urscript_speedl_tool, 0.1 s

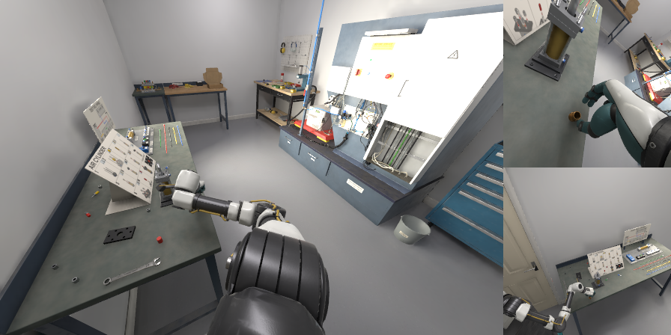R -260 584 559, 0 100 0, -23 0 97, 36, tips 15 21 124, 23 72 125, 6 72 125, -10 40 66, -21 39 60. Base. Head -74 35. Camera 1510, 1 58 82, 100 -1 0

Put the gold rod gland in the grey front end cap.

speedl(in_tool([-0.001, 0.001, 0.047, 0.00, 0.00, 0.00]), a=5)
rq_move(160)
set_thumb([0.000, 0.000, 0.000])
set_index([0.000, 0.000, 0.000])
set_middle([0.000, 0.000, 0.000])
set_ring([0.000, 0.000, 0.000])
set_little([0.000, 0.000, 0.000])
set_base([0.000, 0.000, 0.00])
set_head([0.00, 0.00])
